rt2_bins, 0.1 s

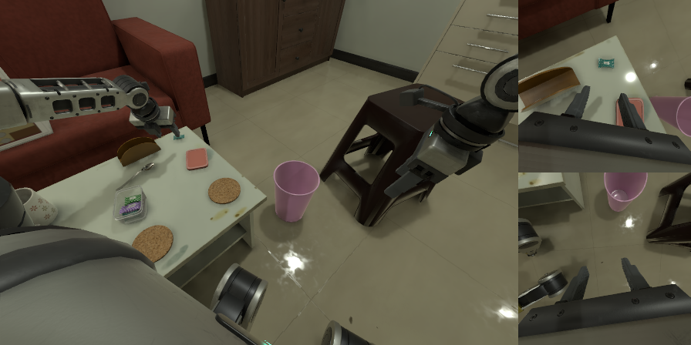R 459 -86 200, 4 16 -99, 97 -23 0, 60. L 450 573 84, 38 21 -90, 51 -86 1, 52. Base. Head 28 48. Camera 109 37 500, 59 32 -74, 47 -88 0

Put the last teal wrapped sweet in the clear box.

0 128 128 128 128 128 128 117 138 132 127 130 123 141 134 128 128 128 128 128
